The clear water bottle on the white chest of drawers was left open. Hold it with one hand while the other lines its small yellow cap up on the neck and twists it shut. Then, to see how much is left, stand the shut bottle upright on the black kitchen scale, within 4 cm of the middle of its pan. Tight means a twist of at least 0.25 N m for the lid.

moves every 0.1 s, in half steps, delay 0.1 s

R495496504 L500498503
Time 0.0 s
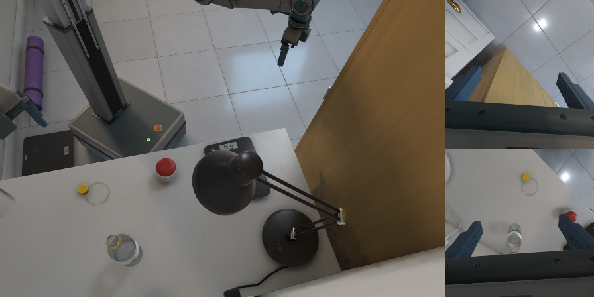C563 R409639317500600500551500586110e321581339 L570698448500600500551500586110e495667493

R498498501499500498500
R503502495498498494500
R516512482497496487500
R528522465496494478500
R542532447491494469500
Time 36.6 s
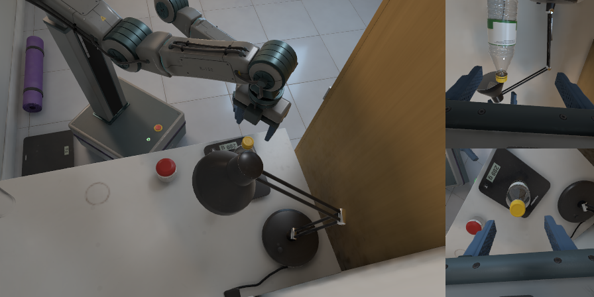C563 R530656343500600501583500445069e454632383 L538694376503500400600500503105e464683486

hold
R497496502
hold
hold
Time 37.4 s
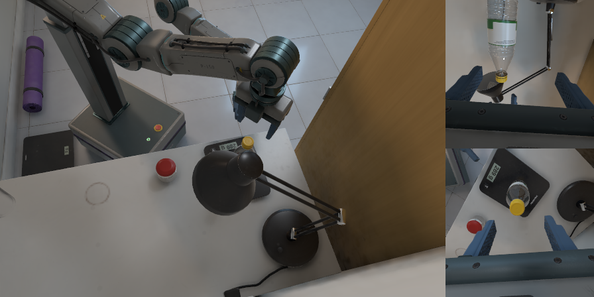C563 R530655343500600501583500445069e455631383 L538694376503500400600500503105e464683486

hold
hold
hold
hold
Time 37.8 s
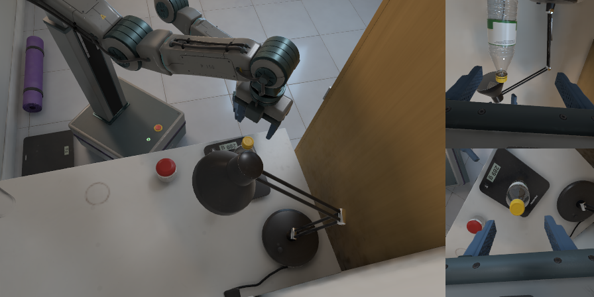C563 R530655343500600501583501445069e455631383 L538694376503500400600500503105e464683486

done
